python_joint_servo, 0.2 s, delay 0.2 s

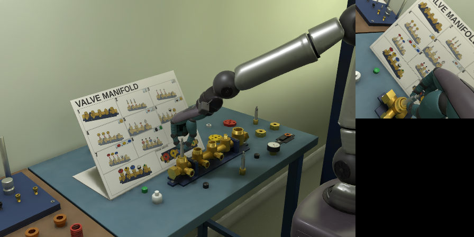R joints 18 9 45 112 -23 22 21, 492 198 114, 5 2 -100, 93 36 5, 0, tips 15 36 124, 16 58 125, 6 45 63, -10 43 56, -22 42 51. Torso joints 603. Base. Camera -229 935 632, 65 -65 -38, -71 -70 -1
arm.servo_j([0.309, 0.165, 0.779, 1.957, -0.394, 0.386, 0.364])
arm.gripper.move(0.000)
arm.move_thumb(0.015, 0.036, 0.124)
arm.move_index(0.016, 0.058, 0.125)
arm.move_middle(0.006, 0.045, 0.063)
arm.move_ring(-0.010, 0.043, 0.056)
arm.move_little(-0.022, 0.042, 0.051)
torso.move(0.603)
base.move(0.000, 0.000, 0.000)

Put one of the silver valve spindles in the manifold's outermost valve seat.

arm.servo_j([0.283, 0.176, 0.751, 1.980, -0.437, 0.348, 0.404])
arm.move_thumb(0.017, 0.048, 0.120)
arm.move_index(0.018, 0.047, 0.122)
